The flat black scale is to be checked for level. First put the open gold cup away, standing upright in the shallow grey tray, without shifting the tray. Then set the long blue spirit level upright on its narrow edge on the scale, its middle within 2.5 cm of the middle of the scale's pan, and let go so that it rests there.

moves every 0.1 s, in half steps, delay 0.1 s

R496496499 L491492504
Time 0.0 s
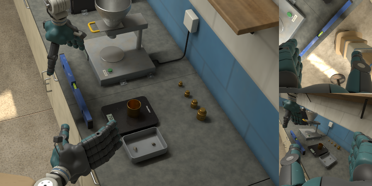C547 R473789470537510592590471467157t500404681i543593684m514593684r486593684l457593684e368787428 L436815591499600500462499408156t500597680i543407683m514407683r486407683l457407683e383716646

R496502499 L493498504e495522507
R496516499e508510500 L493512504e497536505
R496532499e508526500 L493530504e499550504
R496542499e509534502 L493538504e497564507
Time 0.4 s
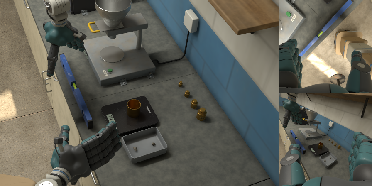C547 R473792470537511592590471467157t500404681i543593684m514593684r486593684l457593684e368789428 L436818591499600500462499408156t500597680i543407683m514407683r486407683l457407683e383718646

R496542499e509534502 L493538504e495572507
R494534499e508532500 L493532504e500542500
R494520499e508520500 L493518504e503518497
Le500512500
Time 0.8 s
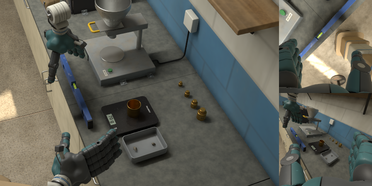C547 R473801470537510592590471467157t500404681i543593684m514593684r486593684l457593684e368798428 L436828591499600500462499408156t500597680i543407683m514407683r486407683l457407683e383727646

R496494499
hold
hold
hold
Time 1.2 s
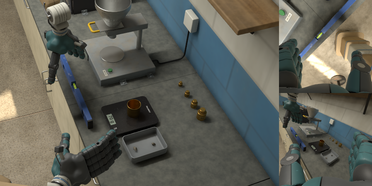C547 R473801470537510592590471467157t500404681i543593684m514593684r486593684l457593684e367800428 L436828591499600500462499408156t500597680i543407683m514407683r486407683l457407683e383727645

L508492500499500496500t500495500i500505500m500505500r500505500l500505500
L525494493499498494500t500489500i500511500m500511500r500511500l500511500
L530496489t500488500i500512500m500512500r500512500l500512500
L550498483498496492500t500489500i500511500m500511500r500511500l500511500
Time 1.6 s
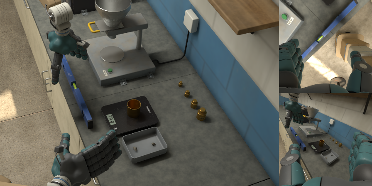C547 R473801470537511592590471467157t500404681i543593684m514593684r486593684l457593684e368800428 L440828590501600499463499407151t500590681i543414684m514414684r486414684l457414684e382738648

L574500474497494486500t500490499i500511500m500511500r500511500l500511500
L588502464497492484500t500490500i500511500m500511500r500511500l500511500
L592504462496492482500t500490500i500511500m500511500r500511500l500511500
L592504462496492480500t500490500i500511500m500511500r500511500l500511500
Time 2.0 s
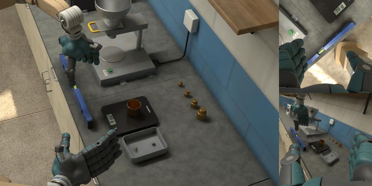C547 R473801470538511592590471467157t500404681i543593684m514593684r486593684l457593684e368800428 L457829584509600496467500406126t500579681i543427684m514427684r486427684l457427684e388770642

L590504464495492479500t500490500i500511500m500511500r500511500l500511500
L591504466495490479500t500490500i500511500m500511500r500511500l500511500
L593506466495490479500t500490500i500504500m500504500r500504500l500504500
L594506463495492479500t500490500i500504500m500504500r500504500l500504500
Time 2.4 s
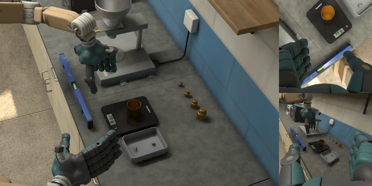C547 R473801470538511592590471467157t500404681i543593684m514593684r486593684l457593684e367800428 L477831576523597494473500404103t500569681i543440684m514440684r486440684l457440684e396788628

L594508463496492480500t500501500i500501500m500501500r500501500l500501500
L589510466496492482500t500494500i500505500m500505500r500505500l500505500
L583512468498494482500t500499500i500502500m500502500r500502500l500502500
L570514473499496486500t500497500i500502500m500502500r500502500l500502500
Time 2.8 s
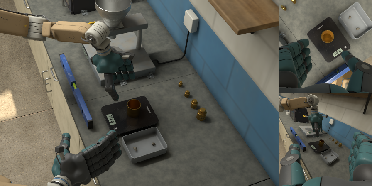C547 R474801470538511592590471467157t500404681i543593684m514593684r486593684l457593684e367800428 L498835568534594492478499402095t500564681i543442684m514442684r486442684l457442684e405797612

L555514478t500497500
L532508487i500502500m500502500r500502500l500502500
Lt500487500i500506500m500506500r500506500l500506500
Lt500499500i500501500m500501500r500501500l500501500
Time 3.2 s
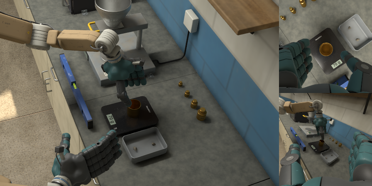C547 R474801469537511592590471467157t500404681i543593684m514593684r486593684l457593684e367800428 L508838564537592492479500402091t500561681i543444684m514444684r486444684l457444684e410799602

Lt500500499i500499500m500499500r500499500l500499500
hold
hold
hold
L498492498
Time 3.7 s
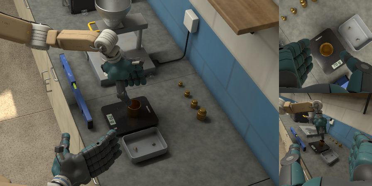C547 R473801470537510592590471467157t500404681i543593684m514593684r486593684l457593684e367800428 L508838565538592492479500402089t500559680i543444684m514444684r486444684l457444684e410800602

hold
hold
hold
L503518497t500496500i500503500m500503500r500503500l500503500
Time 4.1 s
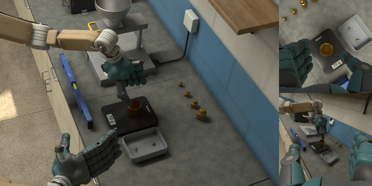C547 R473801470537510592590471467157t500404681i543593684m514593684r486593684l457593684e367800428 L508837564538592492479500402090t500560680i543444684m514444684r486444684l457444684e410799602

L509542496t500495500i500505500m500505500r500505500l500505500
L509558494t500495500
L505560495t500495500i500505500m500505500r500505500l500505500
L502552498500498498500t500493500i500502500m500502500r500502500l500502500
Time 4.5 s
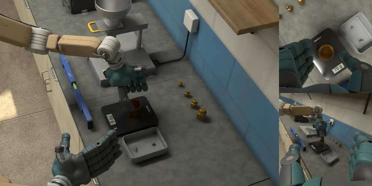C547 R474801470537511592590471467157t500404681i543593684m514593684r486593684l457593684e367800428 L510848564538592492479500402082t500556680i543448684m514448684r486448684l457448684e409802598

L498536498t500498500i500502500m500502500r500502500l500502500
L496516499t500494500i500503500m500503500r500503500l500503500
L496502499t500499500i500501500m500501500r500501500l500501500
hold
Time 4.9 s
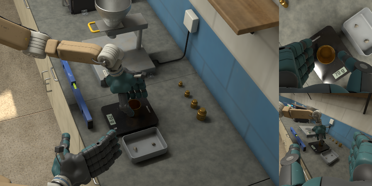C547 R473801470537511592590471467157t500404681i543593684m514593684r486593684l457593684e367800428 L511855563538592492480500402075t500552680i543451684m514451684r486451684l457451684e407805596

Lt500501500
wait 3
L494494501
hold
hold
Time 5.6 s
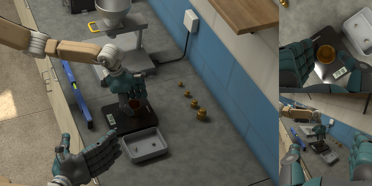C547 R473801470537510592590471467157t500404681i543593684m514593684r486593684l457593684e367800428 L510855564539592492480500402075t500552680i543451684m514451684r486451684l457451684e407806596

L498496498
hold
L498484498
L496462499
L496442499
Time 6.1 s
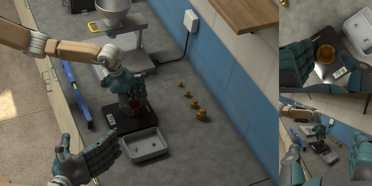C547 R473801470537510592590471467157t500404681i543593684m514593684r486593684l457593684e367800428 L510854564538592492480500402075t500552680i543451684m514451684r486451684l457451684e407805596

L496432499
L496432499
L496440499
L496460499
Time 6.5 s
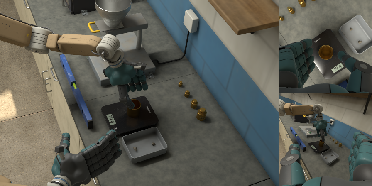C547 R473801470537510592590471467157t500404681i543593684m514593684r486593684l457593684e367800428 L510841563539592492480500402075t500552680i543451684m514451684r486451684l457451684e410801599

L496480499
L498492498
hold
hold
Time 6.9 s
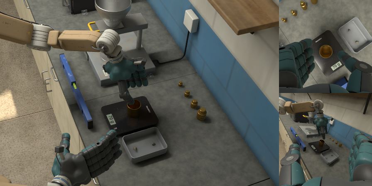C547 R473801470537510592590471467157t500404681i543593684m514593684r486593684l457593684e367800428 L510837563539592492480500402075t500552680i543451684m514451684r486451684l457451684e411799600

L496520501
L496546501
L496564501
L500564498
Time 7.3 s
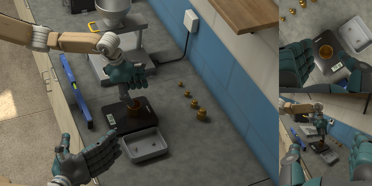C547 R473801470537510592590471467157t500404681i543593684m514593684r486593684l457593684e367800428 L510842564538592492480500402075t500552680i543451684m514451684r486451684l457451684e410801599

L498554498
L498538498
L496518499
hold
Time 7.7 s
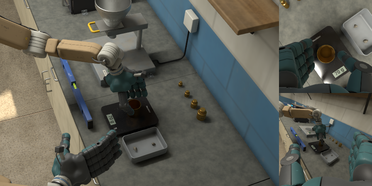C547 R473801470537511592590471467157t500404681i543593684m514593684r486593684l457593684e367800428 L511854563538592492480500402075t500552680i543451684m514451684r486451684l457451684e407805596

hold
L496472501
L496450501
L498434498
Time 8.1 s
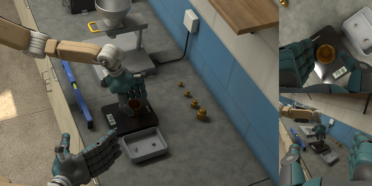C547 R473801470537510592590471467157t500404681i543593684m514593684r486593684l457593684e367800428 L510854564538592492480500402075t500552680i543451684m514451684r486451684l457451684e407805597

L496432499
L496436499
L495448497
L496468499
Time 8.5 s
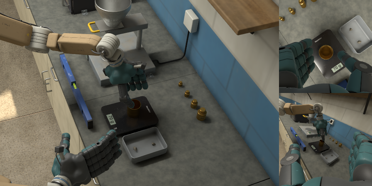C547 R473801470537510592590471467157t500404681i543593684m514593684r486593684l457593684e367800428 L510840564539592492480500402075t500552680i543451684m514451684r486451684l457451684e410801599

hold
hold
hold
L496520499
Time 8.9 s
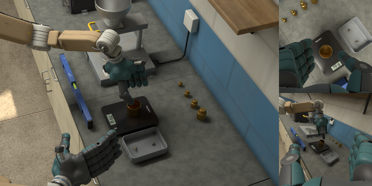C547 R473801470537510592590471467157t500404681i543593684m514593684r486593684l457593684e367800428 L510837564539592492480500402075t500552680i543451684m514451684r486451684l457451684e411799600

L496546501
L498564500
L500564498
L498552498
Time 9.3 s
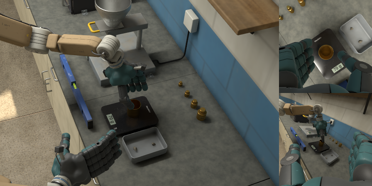C547 R473801470537511592590471467157t500404681i543593684m514593684r486593684l457593684e367800428 L510846564538592492480500402075t500552680i543451684m514451684r486451684l457451684e409802598

L498536498
L496516499
hold
L496494501
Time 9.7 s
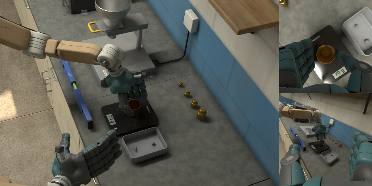C547 R473801470537511592590471467157t500404681i543593684m514593684r486593684l457593684e367800428 L510855563538592492480500402075t500552680i543451684m514451684r486451684l457451684e407806596

hold
L498496500t500497500i500503500m500503500r500503500l500503500
L502500498t500492500i500509500m500509500r500509500l500509500
L503502495t500488501i500512500m500512500r500512500l500512500
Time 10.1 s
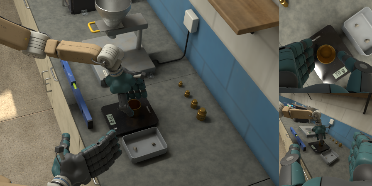C547 R473801470537510592590471467157t500404681i543593684m514593684r486593684l457593684e367800428 L511855564539592492480500402073t500551680i543452684m514452684r486452684l457452684e407806596

Lt500488500i500512499m500512499r500512499l500512499
Lt500497500i500501500m500501500r500501500l500501500
L498494498500502500500t500496499i500502499m500502499r500502499l500502499
Lt500492498i500504499m500504499r500504499l500504499
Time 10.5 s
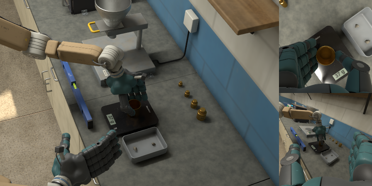C547 R473801470537510592590471467157t500404681i543593684m514593684r486593684l457593684e367800428 L511856563538592492479500402055t500542681i543462684m514462684r486462684l457462684e407806595

L498494498500500500500t500487497i500507499m500507499r500507499l500507499
hold
Lt500488497i500506499m500506499r500506499l500506499
L496496499t500488498
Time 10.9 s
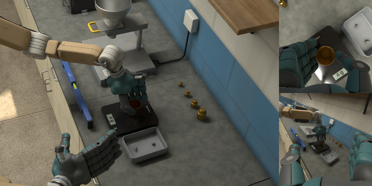C547 R473801470537510592590471467157t500404681i543593684m514593684r486593684l457593684e367800428 L511856563538592492479500402051t500540680i543464683m514464683r486464683l457464683e408805595

hold
L496492499
L496476499
L497458497
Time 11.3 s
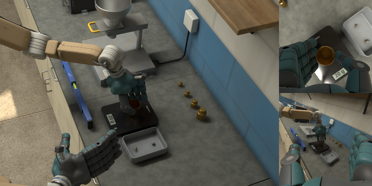C547 R473801470537510592590471467157t500404681i543593684m514593684r486593684l457593684e367800428 L511856563538592492479500402050t500540680i543464683m514464683r486464683l457464683e408806595

L501440485500504500500
L507434466500512500500
L515448437500518500500
L523470415500522500500
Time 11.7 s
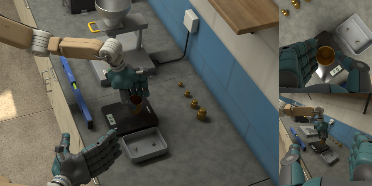C547 R473801470537510592590471467157t500404681i543593684m514593684r486593684l457593684e367800428 L513844558538592490473500404050t500540680i543464683m514464683r486464683l457464683e411802595

L526486404502526500500
L526492402502528500500
L524494403500528500500
L523494407500526498500
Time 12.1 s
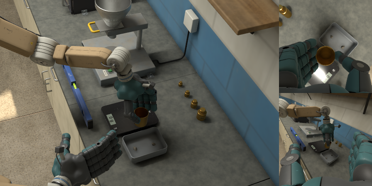C547 R474801469537510592590471467157t500404681i543593684m514593684r486593684l457593684e367800428 L519843537534592483455500411050t500540680i543464683m514464683r486464683l457464683e419799579

L522498411500520498500
L519502420500514498500
L512512442500508498500
L505520466
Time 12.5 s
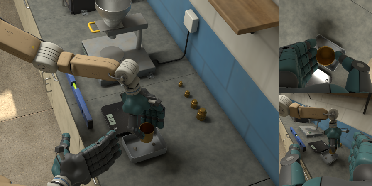C547 R473801469538510592590471467157t500404681i543593684m514593684r486593684l457593684e367801429 L524844518532592478442500418050t500540680i543464683m514464683r486464683l457464683e425792563

L499516488
hold
hold
hold
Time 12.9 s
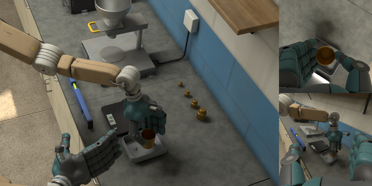C547 R473801470537511592590471467157t500404681i543593684m514593684r486593684l457593684e367801429 L525847516532592478442500418050t500540680i543464683m514464683r486464683l457464683e425791559

L496516501
L498538500500498500500
L496546501
L496536499
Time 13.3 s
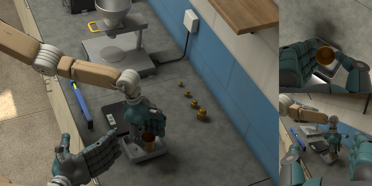C547 R473801469537510592590471467157t500404681i543593684m514593684r486593684l457593684e367801429 L525853516532592478443500418050t500540680i543464683m514464683r486464683l457464683e425791558

L494528499
L492520500
hold
L492498500
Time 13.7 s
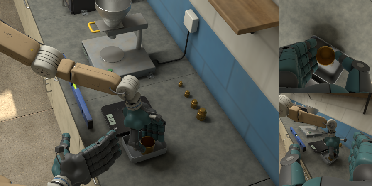C547 R473801470537511592590471467157t500404681i543593684m514593684r486593684l457593684e367801429 L525860516532592478443500418050t500540680i543464683m514464683r486464683l457464683e425791557

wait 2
Lt500492498i500504499m500504499r500504499l500504499
Lt500497500i500501500m500501500r500501500l500501500
L494492499t500501500i500499500m500499500r500499500l500499500
Lt500501500i500498500m500498500r500498500
Lt500502500i500498500m500498500r500498500l500498500
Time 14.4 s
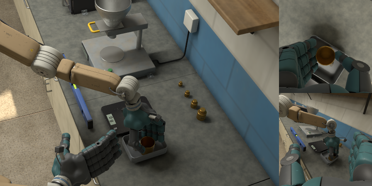C547 R473801470537510592590471467157t500404681i543593684m514593684r486593684l457593684e367801429 L525860516532592478443500418053t500541680i543463683m514463683r486463683l457463683e425792557

Lt500502500i500497500m500497500r500497500l500497500
Lt500506500i500494500m500494500r500494500l500494500
Lt500508500i500493500m500493500r500493500l500493500
Lt500506500
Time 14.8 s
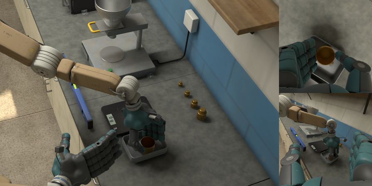C547 R473801470537510592590471467157t500404681i543593684m514593684r486593684l457593684e367801429 L525860516532592478443500418060t500544680i543459683m514459683r486459683l457459683e425792557

hold
hold
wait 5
L494490499
L494468499
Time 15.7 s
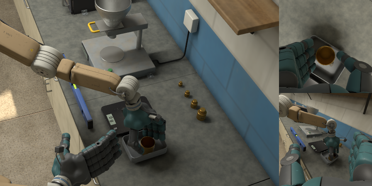C547 R473801470537510592590471467157t500404681i543593684m514593684r486593684l457593684e367800429 L525860516532592478443500418068t500548680i543455683m514455683r486455683l457455683e425792557

L492442502
L484416512500502500500
L470408523502506500500
L449426546504510499500
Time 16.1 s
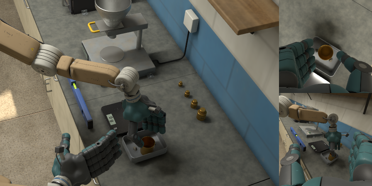C547 R473801469537510592590471467157t500404681i543593684m514593684r486593684l457593684e367800429 L524847517533592478442501418068t500548680i543455683m514455683r486455683l457455683e424792560

L428458563504512501500
L418482575505514503500
L417494577505516503500
L417498577507516503500
